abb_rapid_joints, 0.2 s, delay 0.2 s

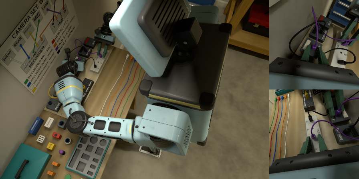R joints 83 49 -86 92 -65 51 -64, 487 -145 52, -1 71 -71, 100 0 -1, 25. L joints 84 15 -83 67 -85 43 -35, 585 -54 52, 18 -69 -71, -97 -26 1, 25. Torso joints 483. Base. Camera 74 460 1113, 13 -40 -91, -93 -36 3
T_ROB_R: MoveAbsJ [83.1,48.8,-86.3,92.4,-64.5,50.5,-64.1], vmax, fine, tool0;
T_ROB_R: g_MoveTo 25.2;
T_ROB_L: MoveAbsJ [84.2,15.3,-83.4,67.4,-85.1,42.8,-34.6], vmax, fine, tool0;
T_ROB_L: g_MoveTo 25.0;
Set_torso [483.0];
Set_base [0.0,0.0,0.0];

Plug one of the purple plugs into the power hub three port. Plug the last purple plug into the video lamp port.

T_ROB_R: MoveAbsJ [83.3,48.7,-86.4,92.4,-64.7,50.6,-63.9], vmax, fine, tool0;
T_ROB_R: g_MoveTo 20.9;
T_ROB_L: MoveAbsJ [84.2,14.9,-83.4,66.8,-85.0,42.9,-34.8], vmax, fine, tool0;
T_ROB_L: g_MoveTo 20.9;
Set_torso [483.9];
Set_base [-0.2,0.0,0.0];
